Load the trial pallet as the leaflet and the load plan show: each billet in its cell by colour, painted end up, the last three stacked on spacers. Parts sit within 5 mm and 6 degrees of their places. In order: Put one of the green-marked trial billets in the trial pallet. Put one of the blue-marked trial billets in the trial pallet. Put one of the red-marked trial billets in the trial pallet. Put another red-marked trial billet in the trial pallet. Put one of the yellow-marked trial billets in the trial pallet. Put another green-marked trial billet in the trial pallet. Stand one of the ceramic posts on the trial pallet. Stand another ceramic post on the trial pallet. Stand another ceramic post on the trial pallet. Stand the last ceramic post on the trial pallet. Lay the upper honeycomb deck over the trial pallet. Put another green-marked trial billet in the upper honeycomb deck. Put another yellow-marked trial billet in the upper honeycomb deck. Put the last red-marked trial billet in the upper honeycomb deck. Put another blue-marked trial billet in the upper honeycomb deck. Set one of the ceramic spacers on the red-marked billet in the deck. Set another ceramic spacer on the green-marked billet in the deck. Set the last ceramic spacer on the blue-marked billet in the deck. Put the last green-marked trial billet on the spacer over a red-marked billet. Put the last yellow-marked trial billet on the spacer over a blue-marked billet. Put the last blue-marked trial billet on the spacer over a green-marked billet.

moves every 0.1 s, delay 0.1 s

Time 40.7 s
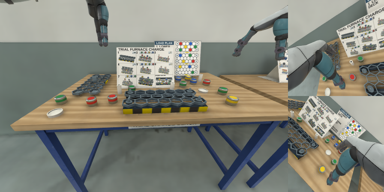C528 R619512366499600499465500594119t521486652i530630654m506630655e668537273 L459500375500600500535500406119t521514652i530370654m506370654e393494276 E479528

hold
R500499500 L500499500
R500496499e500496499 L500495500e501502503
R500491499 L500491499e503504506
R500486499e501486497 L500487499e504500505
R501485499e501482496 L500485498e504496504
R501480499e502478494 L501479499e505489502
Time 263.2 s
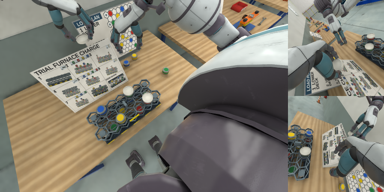C565 R482588358500600500401500486067t522514653i534601655m509602655e608582353 L430574361500600500408500460050t522478653i534408654m509407654e361519251 E462564

B463459501
B464460501
B465461500
B467463500
B469465500
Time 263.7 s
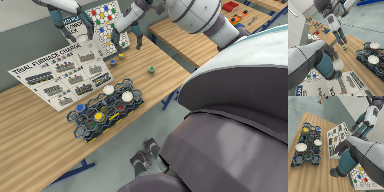C565 R482588358500600500401500486067t522514653i534601655m509602655e611582353 L430574361500600500408500460050t522478653i534408654m509407654e363519251 E462564

B471467500
B473470500
B476474500
B480478501
B484481501
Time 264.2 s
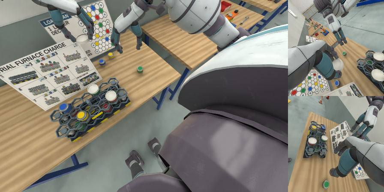C565 R482588358500600500401500486067t522514653i534601655m509602655e609582353 L430574361500600500408500460050t522478653i534408654m509407654e361519251 E462564

B487485500
B491490500
B494494500
hold
hold
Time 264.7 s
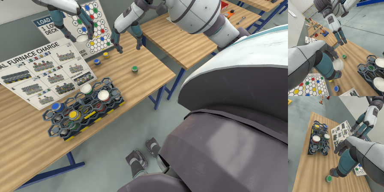C565 R482588358500600500401500486067t522514653i534601655m509602655e608582353 L430574361500600500408500460050t522478653i534408654m509407654e360519251 E462564

hold
hold
hold
hold
hold
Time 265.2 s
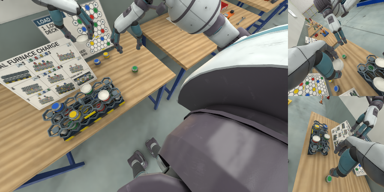C565 R482588358500600500401500486067t522514653i534601655m509602655e608582353 L430574361500600500408500460050t522478653i534408654m509407654e361519251 E462564

hold
hold
L499495498
L497490495500499500500
L491491486500497500500
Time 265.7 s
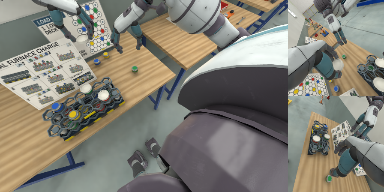C565 R482588358500600500401500486067t522514653i534601655m509602655e608582353 L430572360500600500408500460050t522478653i534408654m509407654e360518250 E462564

L483498476500494500500e486496470
L475507465500492500500e481499457
L470514459500491500500e479502449
L469520457500491500500e480507446
L469522457500492499500e483510447
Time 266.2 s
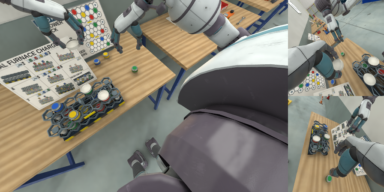C565 R482588358500600500401500486067t522514653i534601655m509602655e609582353 L418576343500600500414500448050t522478653i534408654m509407654e352518229 E462564

L470522458500493500500e486510447
L470522458499493500500e488511447
L470523458499493500500e491512448
L469522458499493500500e493512447
L469521458500493500500e496511446
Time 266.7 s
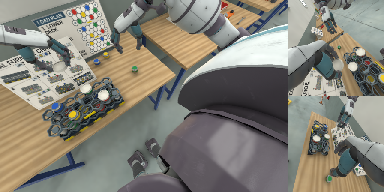C565 R482588358500600500401500486067t522514653i534601655m509602655e608582353 L404587324500600500421500439050t522478653i534408654m509407654e346524202 E462564

L470524458500493500500e498513446
L470524459500492500500e501512447
L472526460499492500500e504512451
L475533464499493500500e505514458
L479537469499494500500e505514465
